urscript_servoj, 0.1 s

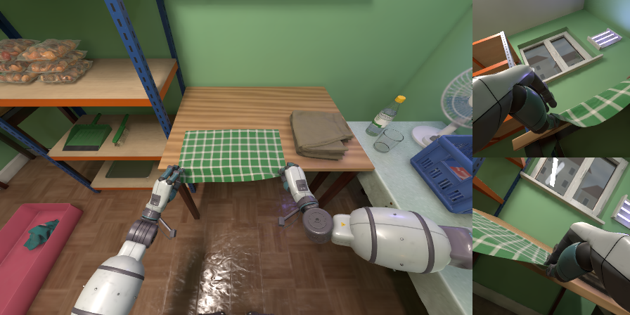R joints 66 63 -91 127 -48 -66 112, 599 -194 790, 69 10 -71, 71 3 70, 0, tips 20 52 153, 30 63 155, 5 61 154. L joints 5 23 -2 109 0 26 20, 600 237 785, 91 -29 -31, -29 11 -95, 16, tips 22 -36 154, 29 -74 155, 6 -72 155. Torso joints 438. Base. Head 0 52. Camera 211 0 1386, 62 0 -78, 0 -100 0
servoj([1.1542, 1.1029, -1.5867, 2.2172, -0.8463, -1.1521, 1.9497]) # right
rq_move(255) # right
set_thumb([0.020, 0.052, 0.153]) # right
set_index([0.030, 0.063, 0.155]) # right
set_middle([0.005, 0.061, 0.154]) # right
servoj([0.0905, 0.3952, -0.0428, 1.9048, -0.0012, 0.4484, 0.3497]) # left
rq_move(220) # left
set_thumb([0.022, -0.036, 0.154]) # left
set_index([0.029, -0.074, 0.155]) # left
set_middle([0.006, -0.072, 0.155]) # left
set_torso([0.438])
set_base([0.000, 0.000, 0.0000])
set_head([0.0011, 0.8995])

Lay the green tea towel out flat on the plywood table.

servoj([1.1544, 1.1028, -1.5867, 2.2175, -0.8451, -1.1530, 1.9480]) # right
set_thumb([0.026, 0.089, 0.135]) # right
set_index([0.028, 0.036, 0.143]) # right
set_middle([0.007, 0.050, 0.148]) # right
servoj([0.0890, 0.3949, -0.0427, 1.8980, -0.0013, 0.4560, 0.3492]) # left
rq_move(243) # left
set_thumb([0.022, -0.042, 0.154]) # left
set_index([0.029, -0.068, 0.155]) # left
set_middle([0.006, -0.066, 0.155]) # left
set_base([0.000, 0.000, 0.0001])
